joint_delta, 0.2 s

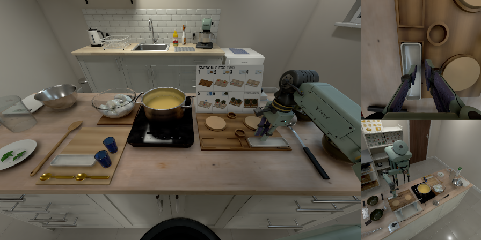R joints 89 103 -80 91 -76 97 -86, 632 -354 44, 4 2 -100, 100 0 4, 20. Torso joints 619. Base. Head 0 40. Camera 241 0 458, 76 0 -64, 0 -100 0

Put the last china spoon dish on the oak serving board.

R502513516520517509523500 B500500500
